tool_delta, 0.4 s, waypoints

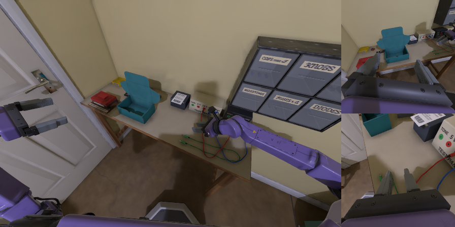R 145 515 382, -56 67 49, 66 0 75, 34. L -409 290 286, 55 32 77, 73 28 -63, 94. Base. Camera 1387, 0 73 69, 100 0 0

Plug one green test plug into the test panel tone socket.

R477474507523501480500 L500500500 B500500500
